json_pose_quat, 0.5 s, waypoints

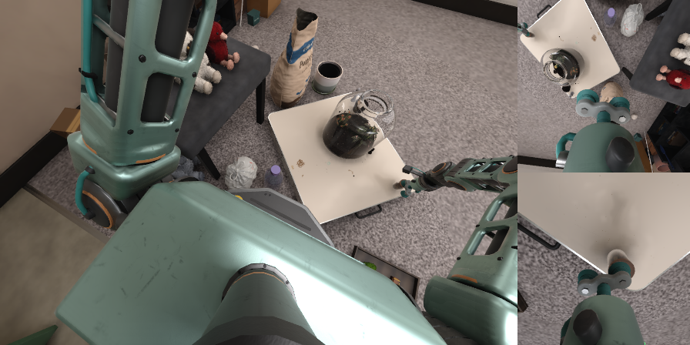R 580 -447 127, 2 0 -100, 99 17 2, 0. L 626 108 721, 1 1 -100, 1 100 1, 40. Camera 100 26 860, 32 17 -93, 46 -89 0
{"right": {"position": [0.580, -0.447, 0.127], "rotation": [0.009, 0.646, 0.764, 0.007], "gripper": 0.000}, "left": {"position": [0.626, 0.108, 0.721], "rotation": [0.004, 0.003, 1.000, 0.003], "gripper": 0.040}}

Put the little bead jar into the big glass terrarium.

{"right": {"position": [0.586, -0.429, 0.210], "rotation": [-0.001, 0.680, 0.734, -0.006]}, "left": {"position": [0.621, 0.099, 0.667], "rotation": [0.084, 0.096, 0.990, 0.058]}}
